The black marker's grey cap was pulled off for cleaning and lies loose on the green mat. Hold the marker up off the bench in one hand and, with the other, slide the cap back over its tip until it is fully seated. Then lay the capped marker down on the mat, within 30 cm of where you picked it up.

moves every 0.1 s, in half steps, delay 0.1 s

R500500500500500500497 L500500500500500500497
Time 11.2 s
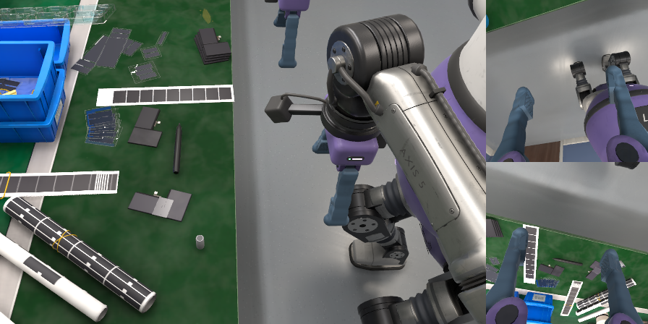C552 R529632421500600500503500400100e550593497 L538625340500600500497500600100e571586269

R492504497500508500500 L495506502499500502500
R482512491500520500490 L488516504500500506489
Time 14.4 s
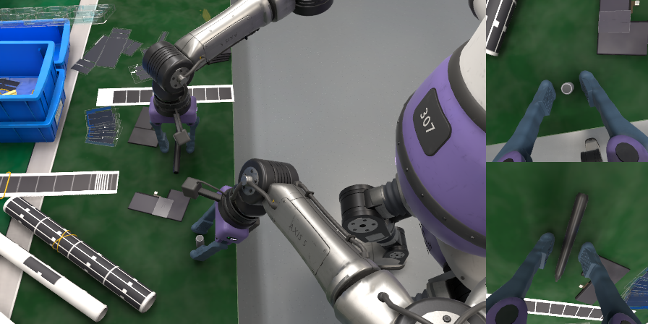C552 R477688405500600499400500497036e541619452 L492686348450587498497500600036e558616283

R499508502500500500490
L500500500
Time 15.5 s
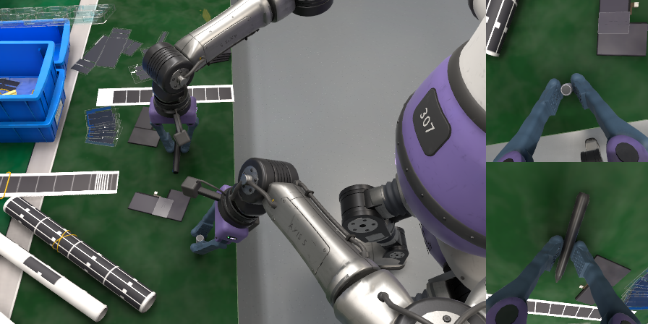C552 R477688405500600500400500497013e541619452 L492685349450586499497500600014e558615283

R498482499500532500500 L498476506518488504500
R499482497500550500500 L497476508530480507500
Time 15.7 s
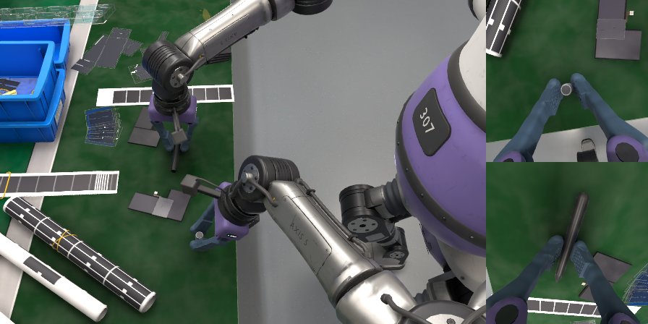C552 R477687405500600500400500506013e541619453 L491682349449586501493495600014e558615282

R499482497500564500500 L496476511538474506500e520508475
R498482499500570500500 L494478517541474504500e518512479
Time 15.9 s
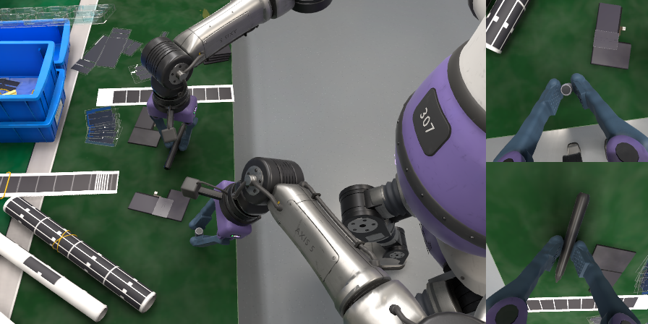C552 R477685405500600500404500528013e540618453 L491680350447584507485482597014e560616279

R498482499500572500500 L494480521543474505500e517516483
R499482497500572500500 L494484523544474503500
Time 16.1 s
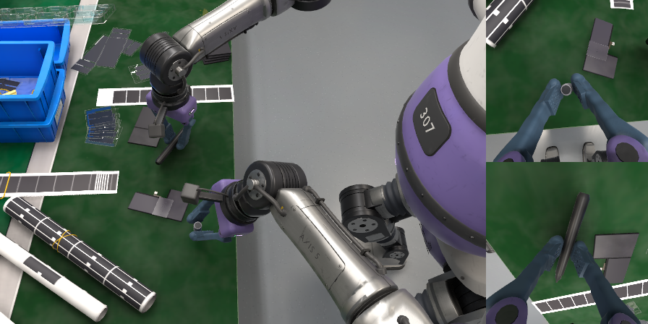C552 R477683405500600500415500553013e540617453 L490677352444582515476467591014e562617277

R499482497500570500500 L493486525544476501500
R499484497500572500500 L492490527545478499500
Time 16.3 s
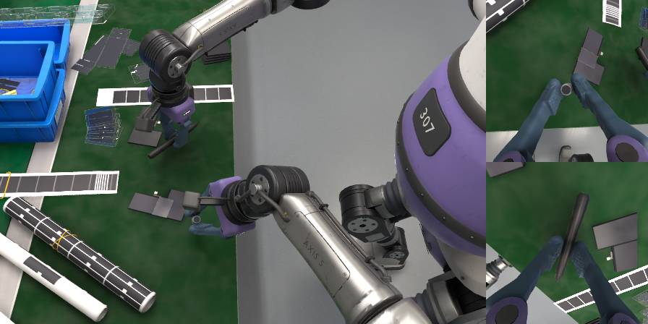C552 R477681404500600500433500574013e540616453 L490675355441578523467452581014e564619276

R498484495500572500500 L492492527544478497500
R496484494500572500500 L492494527544478495500
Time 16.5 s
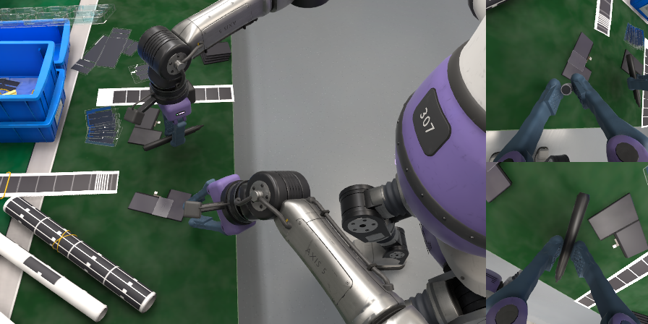C552 R477679404500600500456500590013e540615453 L489674358440574531460439568014e566623275

R496484494500572500500 L492496527544480495500
R496484492500570500500 L492498527545480493500e513530500
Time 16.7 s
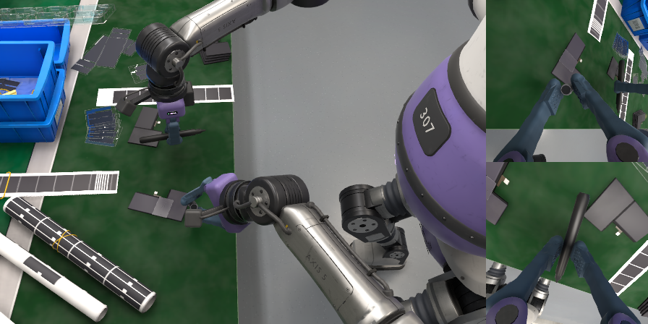C552 R476677403500600500483500598013e540614452 L488674361438569538453429553014e567626275

R497486490500570500500 L492498529546482491500e512530502
R496488488500572500500 L490498528546482491500e511532504
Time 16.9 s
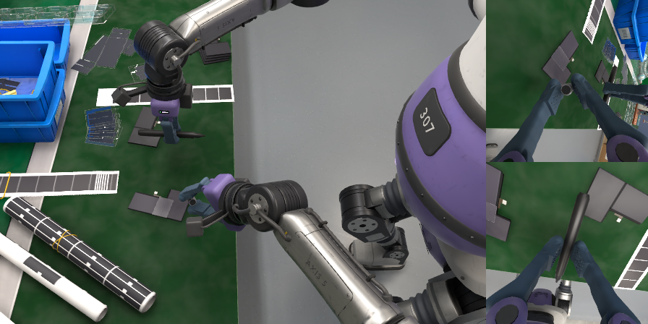C552 R476675403500600500510500600013e540613451 L487673364437564545447423536014e568630275

R497490486500572500500 L492500527546484489500e512536507
R497490486500572500500 L492500527545486487500
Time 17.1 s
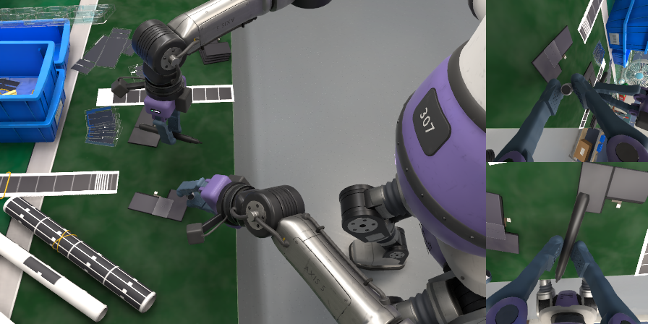C552 R475674401500600500537500593013e540613449 L486673367436558551443420518014e569633275

R497492484500572500500 L492498527546488485500
R499496485502572501500 L491498524547488483500
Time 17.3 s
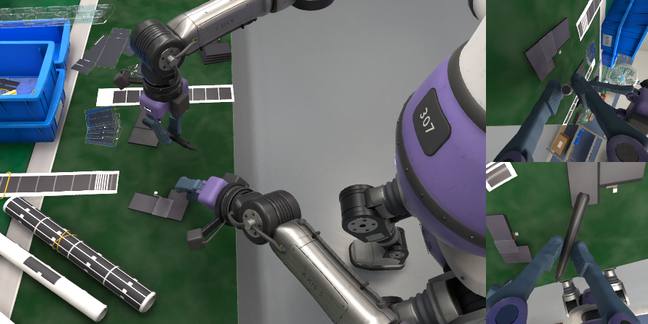C552 R475673399500600500561500579013e540612446 L485673370437552558437422501014e571637277

R503498486502568501500 L492498523544490484500
R504500489500556500500 L494498517535492487500
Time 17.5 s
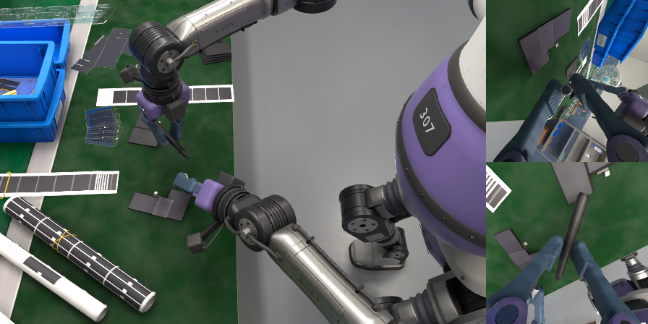C552 R475673398500600500580500559013e541612444 L484673373437545564433428485014e572641278

R503500492500540500500 L496500511525494490500
R501500496500520500500 L498500506515498495500
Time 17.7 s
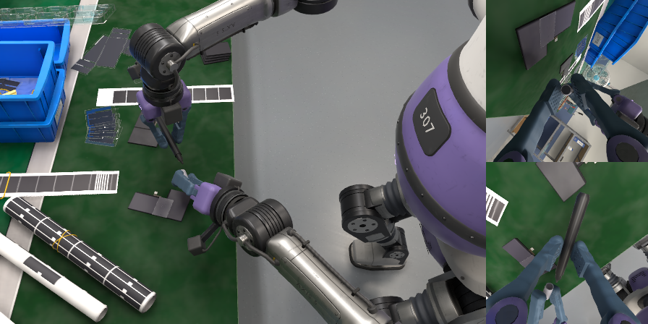C552 R476673397500600500591500542013e541612443 L483673375437540567430433474014e572644279

R500500500500506500500
L500500500
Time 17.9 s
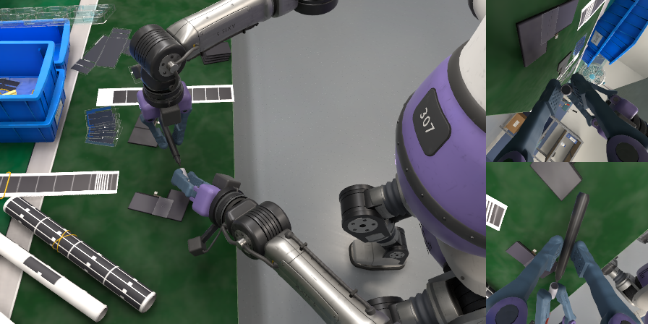C552 R476673396500600500593500537013e541612442 L483673375438538569429436471014e573644280

hold
R500500500500500500490 L499500502498500499490
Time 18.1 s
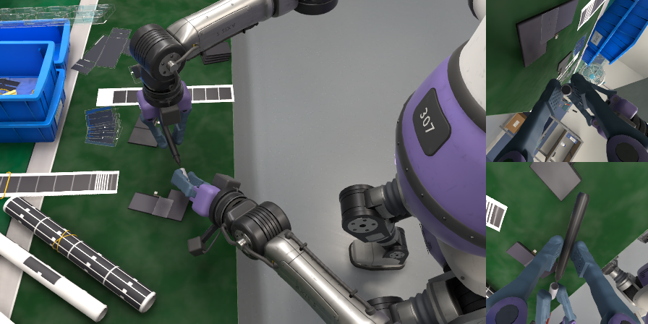C552 R476673396500600500593500537013e541612442 L483673375438538569429436471014e573644279

L498498510
L495498519
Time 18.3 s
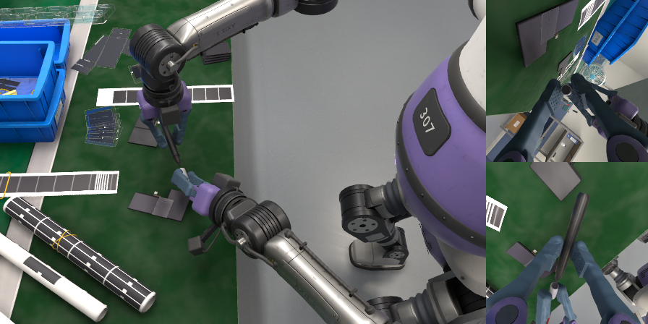C552 R476673396500600500593500537013e541612442 L483673376438538568429436472013e572644280

L492500523
L492500523e488502517
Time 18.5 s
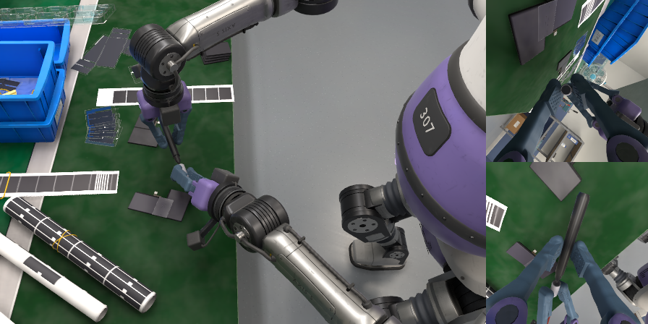C552 R476673396500600500593500537013e541612442 L482673378438539568429436472013e572645281

L493500519
L493500519
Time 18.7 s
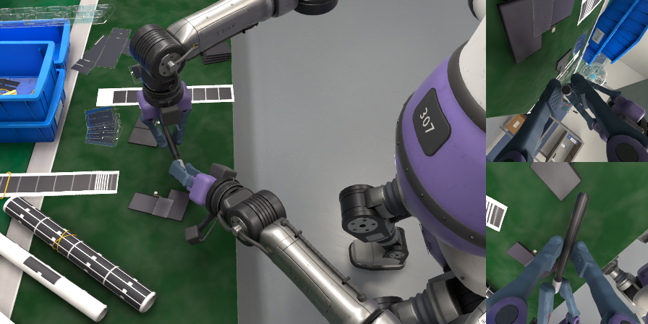C552 R476673396500600500593500537013e541612442 L481673380438538568429436472013e570645283

L494500517
L494500517
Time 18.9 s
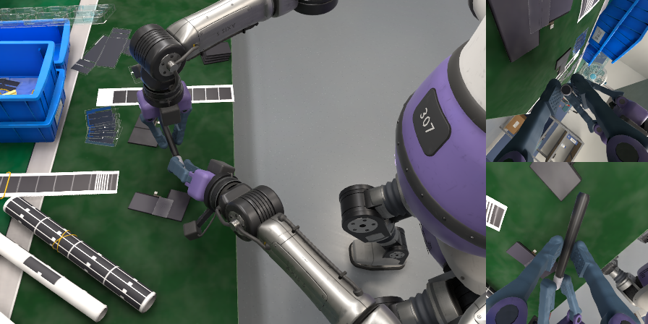C552 R476673396500600500593500537013e541612442 L481673382438539568429436472013e569646285

L494500517
L494500517
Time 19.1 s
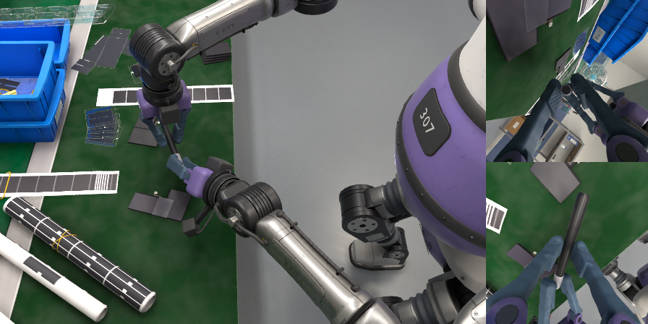C552 R475673397500600501593500537013e541612443 L480673384438539568429436472013e568646287

hold
L499498508
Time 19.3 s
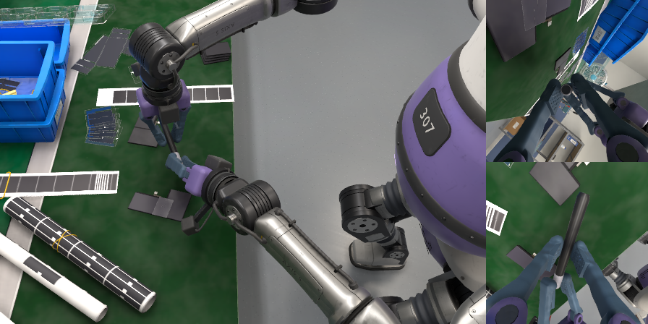C552 R475673398499600501593500536013e541612443 L480673384438539568429436472013e568647288

L504498501
L506498494
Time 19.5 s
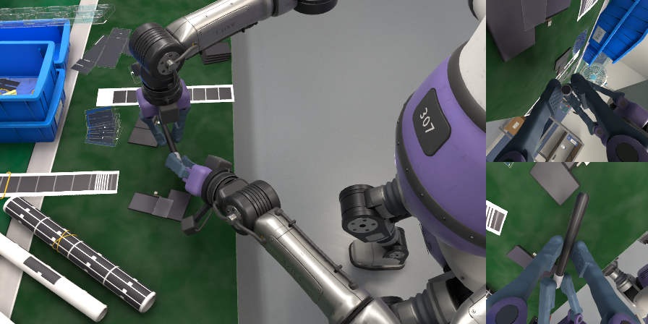C552 R475673398500600501593500537013e541612443 L480673384438539568429436472013e568647288

L505498491
L506500489
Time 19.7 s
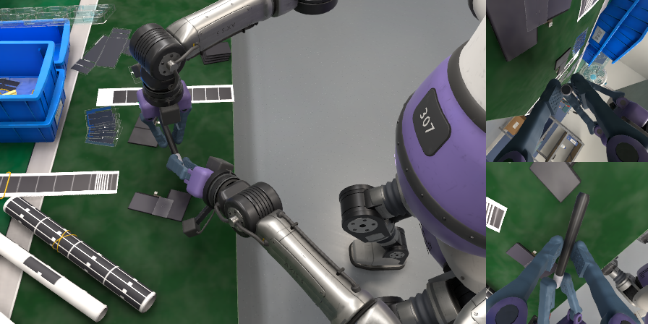C552 R476673397500600501593500537013e541612443 L480673383438539568429436472013e569647287

hold
hold
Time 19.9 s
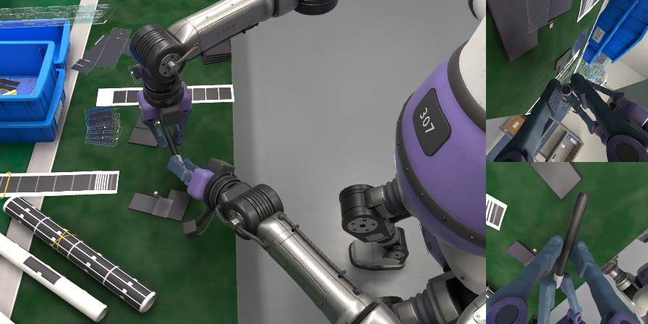C552 R476673396500600500593500537013e541612442 L481673382438539568429436472013e569647286

hold
R497500503500500500507 L501500496500500500532
hold
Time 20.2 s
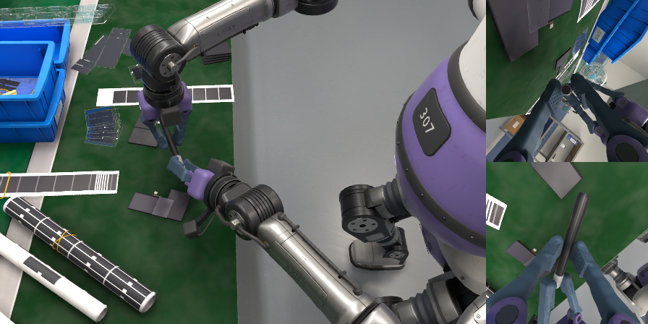C552 R476673396500600500593500538013e541612442 L481673382438539568429436472013e569647286

hold
R499500504
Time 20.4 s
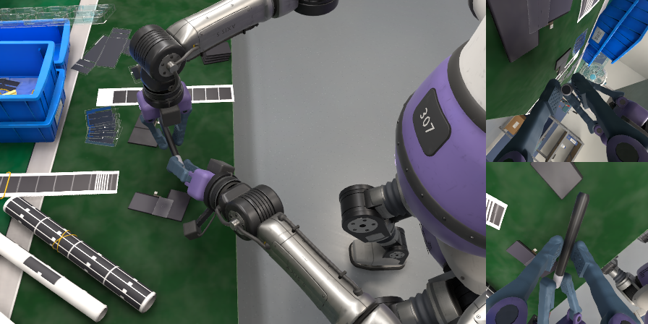C552 R476673396500600500593500537013e541612442 L481673382438539568429436471023e569647286

hold
hold
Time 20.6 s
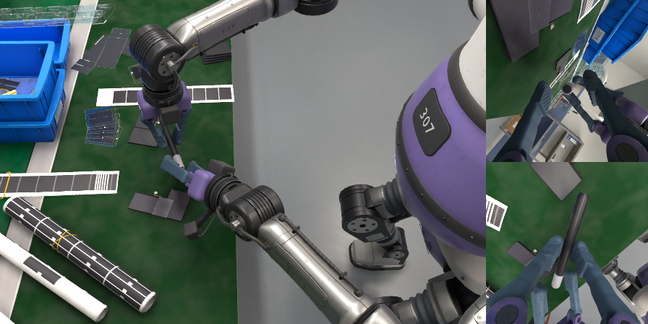C552 R476673396500600500593500537013e541612442 L481673382438539568429436472045e569647285

R501502503 L506494489
R505506508 L518484468
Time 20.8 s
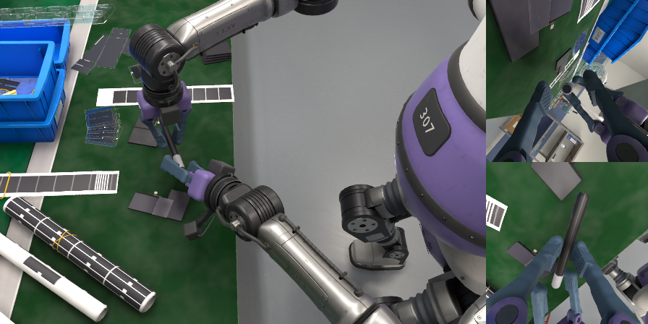C552 R476673396500600500593500537013e541612442 L481672382438539568429436472045e569647285

R512518515 L525470449e523474449
R519530518 L528456442e526460439
